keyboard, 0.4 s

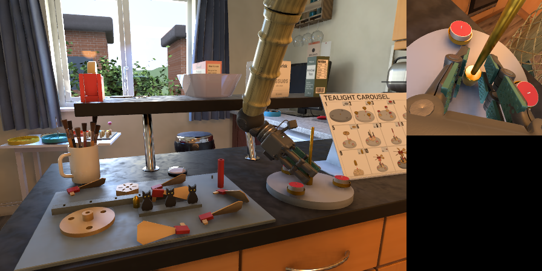R 298 254 691, 65 59 -48, -59 -1 -81, 27. Base. Camera 311, 0 21 98, 100 0 0

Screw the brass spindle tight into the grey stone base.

> z10 B 0 0 -0.1
